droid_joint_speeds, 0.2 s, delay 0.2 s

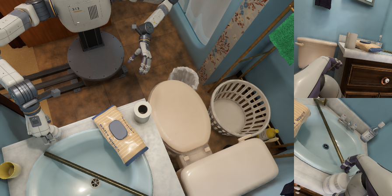R joints 118 43 -105 72 87 -71 34, 691 -315 891, -2 -2 -100, 100 -9 -2, 64, tips 15 7 124, 24 85 125, 6 85 125, -10 41 62, -22 40 57. L joints -5 64 -14 144 9 -34 102, 456 159 748, 43 -73 -53, -89 -25 -38, 96, tips 15 12 123, 21 -105 124, 4 -106 125, -13 -107 122, -28 -104 102. Torso joints 406. Base. Camera 994 -68 1826, -30 19 -94, 37 93 7

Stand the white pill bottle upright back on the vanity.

[0.06, -0.05, 0.05, -0.11, 0.05, -0.10, -0.08, 0.35, 0.000, 0.000, 0.000, 0.000, 0.000, 0.000, 0.000, 0.000, 0.000, 0.000, -0.004, 0.005, 0.000, 0.000, 0.000, 0.00, 0.00, 0.00, 0.00, 0.00, 0.00, 0.00, 0.00, 0.000, 0.000, 0.000, 0.000, 0.000, 0.000, 0.000, 0.000, 0.000, 0.000, 0.000, 0.000, 0.000, 0.000, 0.000, 0.000, 0.000, 0.000, 0.00]
